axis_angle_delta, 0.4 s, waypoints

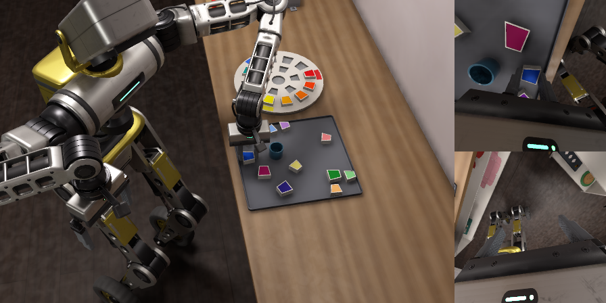R 279 -291 292, 0 0 -100, 0 -100 0, 110. L 336 181 27, 0 0 -100, -79 -61 0, 33. Base. Camera 779 -609 1172, -34 52 -78, 85 52 -3

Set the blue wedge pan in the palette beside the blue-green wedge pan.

left position: 0.0 0.6 2.6; rotation: 0.02 0.02 -1.00 0.8; gripper: 2.9
base: 0.0 0.0 0.0
